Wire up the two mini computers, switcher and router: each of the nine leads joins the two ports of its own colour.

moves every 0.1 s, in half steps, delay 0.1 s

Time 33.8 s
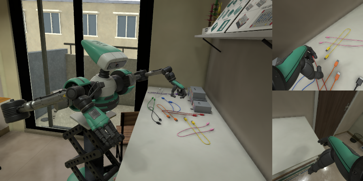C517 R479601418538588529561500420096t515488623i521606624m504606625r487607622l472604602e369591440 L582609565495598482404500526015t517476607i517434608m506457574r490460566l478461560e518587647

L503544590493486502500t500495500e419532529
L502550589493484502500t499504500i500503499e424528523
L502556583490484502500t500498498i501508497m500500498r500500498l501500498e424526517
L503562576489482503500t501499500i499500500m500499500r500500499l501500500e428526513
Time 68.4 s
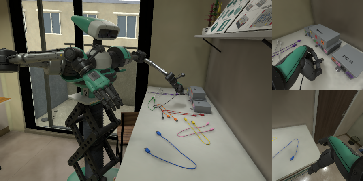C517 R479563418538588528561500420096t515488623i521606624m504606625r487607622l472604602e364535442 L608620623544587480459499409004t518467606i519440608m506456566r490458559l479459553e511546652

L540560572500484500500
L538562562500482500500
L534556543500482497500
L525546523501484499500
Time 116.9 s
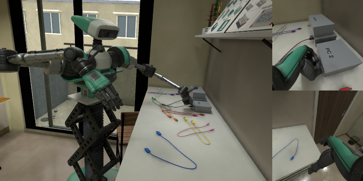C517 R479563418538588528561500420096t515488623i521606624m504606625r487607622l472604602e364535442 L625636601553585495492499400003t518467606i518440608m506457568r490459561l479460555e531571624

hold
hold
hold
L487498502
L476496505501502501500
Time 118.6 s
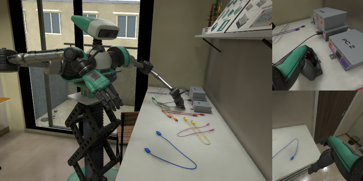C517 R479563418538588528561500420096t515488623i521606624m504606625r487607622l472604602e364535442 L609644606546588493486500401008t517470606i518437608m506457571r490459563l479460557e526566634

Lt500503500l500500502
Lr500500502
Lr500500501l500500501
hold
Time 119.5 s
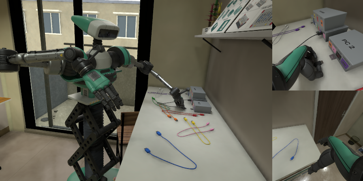C517 R479563418538588528561500420096t515488623i521606624m504606625r487607622l472604602e364535442 L609642606546588493486500401015t517474606i517432608m506457574r490460566l479461559e526566635

L466466504
L466476504
L470484505
L483494503
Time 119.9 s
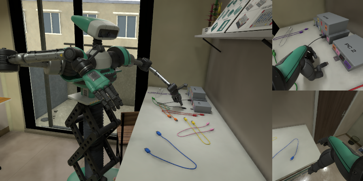C517 R479563418538588528561500420096t515488623i521606624m504606625r487607622l472604602e364535442 L603635607546588493486500401015t517474606i517432608m506457574r490460566l479461559e523560640

L493498502
hold
L500500500
L503504500
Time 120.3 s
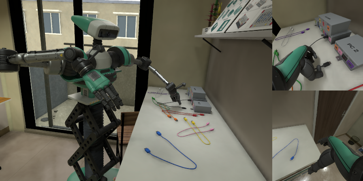C517 R479563418538588528561500420096t515488623i521606624m504606625r487607622l472604602e364535442 L600634607546588493486500401015t517474606i517432608m506457574r490460566l479461559e522558642

L514518494500498500500
L524534489500496500500
L528538488500496500500
L525534491500494500500
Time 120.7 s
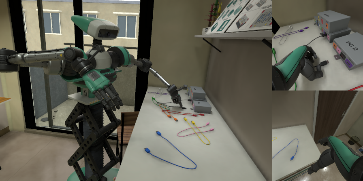C517 R479563418538588528561500420096t515488623i521606624m504606625r487607622l472604602e364535442 L604639606546588494488500401015t517474606i517431608m506457574r490460566l479461559e524562639

L517528494500494500500
L511520497501496499500
L506514500
L504508501499498499500
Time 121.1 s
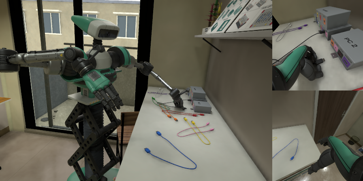C517 R479563418538588528561500420096t515488623i521606624m504606625r487607622l472604602e364535442 L607644605547588496491501400015t517474606i517431608m506457574r490460566l479461559e526568633

L501504501
hold
Lt500501500
hold
Lt500498500i500502500
L500502500t500496501i500504501
hold
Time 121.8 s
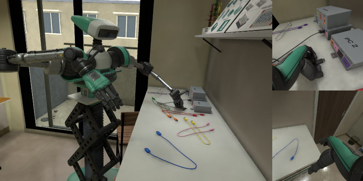C517 R479563418538588528561500420096t515488623i521606624m504606625r487607622l472604602e364535442 L608645605547588496492500400014t517474606i517433607m506457574r490460566l479461559e526569633

Lt500496500i501505500
L500502500i501505500
Li501505500
Lt500498500i500503500
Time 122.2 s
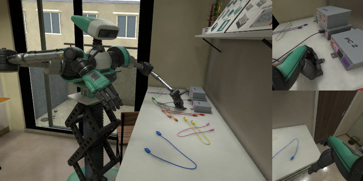C517 R479563418538588528561500420096t515488623i521606624m504606625r487607622l472604602e364535442 L608645605547588496492500400007t518470606i518438608m506457574r490460566l479461559e526569633

Lt500497500
hold
Lt500499499i500503499
L500500500t500497498i501506498m500500497r500499498l501499498
L500494500t500495497i501507497r500500497
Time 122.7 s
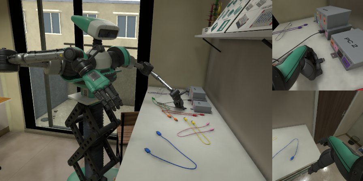C517 R479563418538588528561500420096t515488623i521606624m504606625r487607622l472604602e364535442 L608645605547588496492500400004t518468606i518440608m506457574r490460566l479461559e526569633

L501484499t500495498i501506498m500500497l501500497
L507478498t500498499i501504498m500500497r500500497l500500498
L513476495501502499500i501503499m500500497r500500497l500500498
L522480493t500499499l500500498
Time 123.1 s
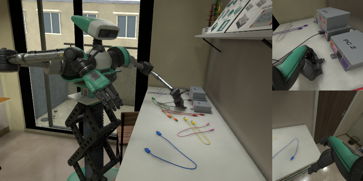C517 R479563418538588528561500420096t515488623i521606624m504606625r487607622l472604602e364535442 L608642605547588496492500400003t518467606i518441608m506457570r491460562l479461556e526568633

L531484490500502497500m500499499r499499499l500499499
L534490490
L532494489499504499500
L527498492
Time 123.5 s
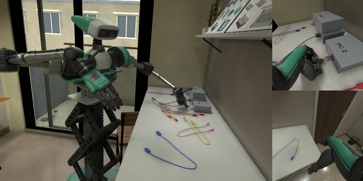C517 R479563418538588528561500420096t515488623i521606624m504606625r487607622l472604602e364535442 L614639603548588496490500400004t518467606i519441608m506456568r490459560l479460555e528569631

L518502495500502497500e509500487
L510502498
hold
hold
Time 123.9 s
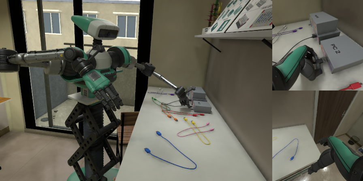C517 R479563418538588528561500420096t515488623i521606624m504606625r487607622l472604602e364535442 L619639602549587494488500401004t518467606i519441608m506456568r490459560l479459555e530569628

L506498500500498500500
L508496500501496501500
L508498500
L506498500500498500500
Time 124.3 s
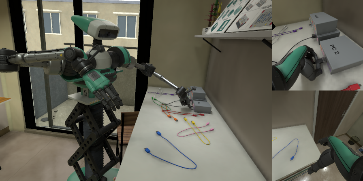C517 R479563418538588528561500420096t515488623i521606624m504606625r487607622l472604602e364535442 L620639602549587496490501401004t518467606i519441608m506456568r490459560l479459555e530570627

L503500500
L503500500
L504500498
L504498498
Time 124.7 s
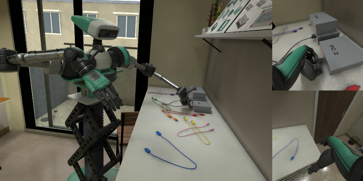C517 R479563418538588528561500420096t515488623i521606624m504606625r487607622l472604602e364535442 L621639602549587496491501400004t518467606i519441608m506456568r490459560l479459555e531570626

L506498500
L507500498
hold
hold
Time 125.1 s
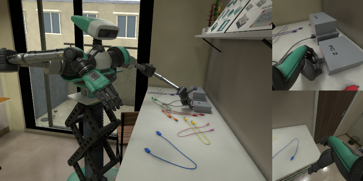C517 R479563418538588528561500420096t515488623i521606624m504606625r487607622l472604602e364535442 L621639601549587496491501400004t517467606i519441608m506456568r490459560l479459555e531570625

hold
L503500500503500500500
L501500499506500500500i500504498
L503502500499500501500t501499500r500499499
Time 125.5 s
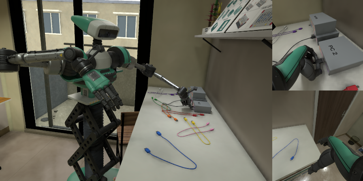C517 R479563418538588528561500420096t515488623i521606624m504606625r487607622l472604602e364535442 L621639601549587497491502400004t517467606i519441608m506456568r490459560l479459555e531570625

L503502503487500502500
L503500500487500502500l500500499
hold
L504502498508500500500
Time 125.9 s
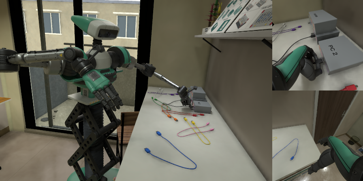C517 R479563418538588528561500420096t515488623i521606624m504606625r487607622l472604602e364535442 L621639601548587492491496401004t518467606i518441608m506456568r490459560l478459554e531570626

L504502501518500498500
L503500500510500498500
L504498498497500500500
L503498500494500500500r500500501l501500501
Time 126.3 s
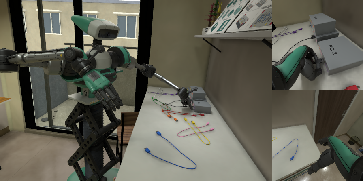C517 R479563418538588529561500420096t515488623i521606624m504606625r487607622l472604602e364535442 L622639601549587498491502400004t518467606i518441608m506456568r490459559l478459554e531571624

Lt500499499
L503500500
hold
L501500499500502500500t501497499i501505498m500500501
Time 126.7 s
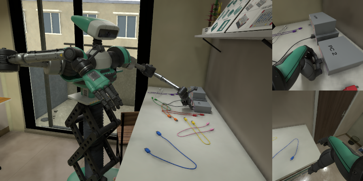C517 R479563418538588528561500420096t515488623i521606624m504606625r487607622l472604602e364535442 L622639601549587496491501400004t517467606i518441608m506456568r490459560l479459555e531571624

L503500500506506500500t501492496i502510495
L503502503508510500500t502486493i503515492m500500499r500500499l500500499
L503502503496510502500t502484492i504517490m500500497r500499497l500500498
L503500503485508502500t502483491
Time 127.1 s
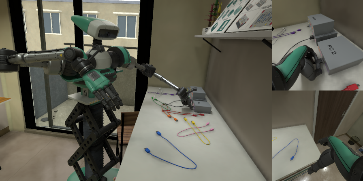C517 R479563418538588528561500420096t515488623i521606624m504606625r487607622l472604602e364535442 L622639601549587496486503401004t518467606i518441608m506456567r490459560l479459554e531571625

L504500501497500500500m500500497r500499497l500499498
L504500498513494498500i504517489m500499498l500499498
L506500497506498500500m500499498
L506500500490504502500
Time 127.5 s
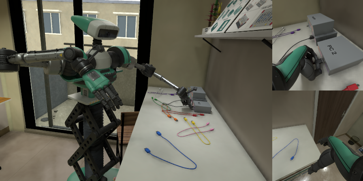C517 R479563418538588528561500420096t515488623i521606624m504606625r487607622l472604602e364535442 L622639601549587496486503401004t517467606i518441608m506455564r490457557l478458552e531570625

L506500500
L504498498500500500500
L506498497506498500500
L506500497
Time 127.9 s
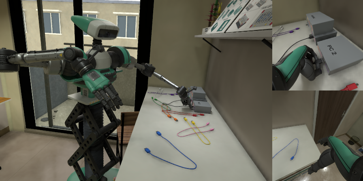C517 R479563418538588528561500420096t515488623i521606624m504606625r487607622l472604602e364535442 L622639602549587492485500401004t517467606i518441608m506455563r490457556l478458551e530570627

L506500497500500500500
hold
L504500498500500500500
L504502498507498498500
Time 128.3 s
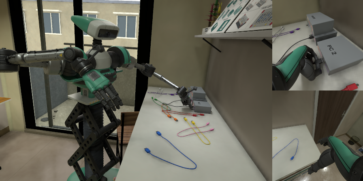C517 R479563418538588528561500420096t515488623i521606624m504606625r487607622l472604602e364535442 L622639602549587493485500401004t517467606i518441608m506455563r490457556l478458551e530570626

L504502498511496500500
L504498498496496502500
L504496498479496502500
L504500498480498501500
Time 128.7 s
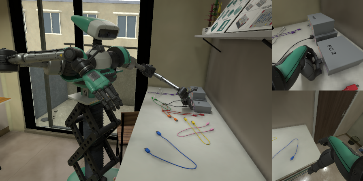C517 R479563418538588529561500420096t515488623i521606624m504606625r487607622l472604602e364535442 L622639601549587494488500401004t516467606i518441608m506455563r490457556l478458551e531571625

L504504498493500502500
L504500498513500501500
L504496498524500498500
L504498498513500498500
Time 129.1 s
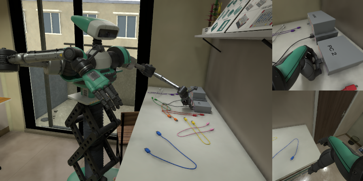C517 R479563418538588528560500420096t515488623i521606624m504606625r487607622l472604602e364535442 L622639601548587495489500401004t516467606i518441608m506455563r490457556l478458551e531571625

L504500498496500499500
L506500500492500500500
hold
L504500498
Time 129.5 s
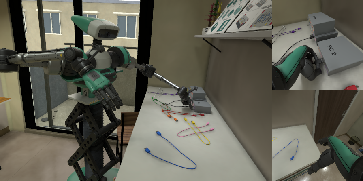C517 R479563418538588528561500420096t515488623i521606624m504606625r487607622l472604602e364535442 L622639602549587495489500401004t516467606i518441608m506455563r490457556l478458551e531571625

hold
hold
L504500498503502500500
L506502500506502500500
